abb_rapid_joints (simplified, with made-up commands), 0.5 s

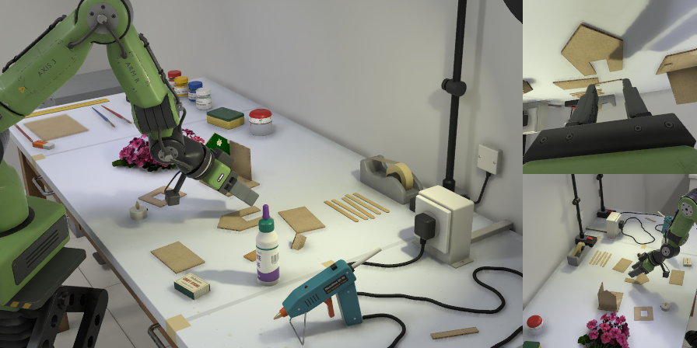R joints 65 45 -7 124 -27 -31 -30, 279 -413 53, 53 -50 -69, 69 73 0, 41. Torso joints 129. Camera -997 -800 686, 88 24 -41, 25 -97 -4
MoveAbsJ [64.7,44.9,-7.3,124.5,-26.6,-30.7,-29.7], v10, fine, tool0;
g_MoveTo 41.5;
Set_torso [128.7];

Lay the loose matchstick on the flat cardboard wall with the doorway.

MoveAbsJ [72.0,43.8,-7.4,134.4,-34.1,-35.3,-41.8], v150, fine, tool0;
g_MoveTo 39.4;
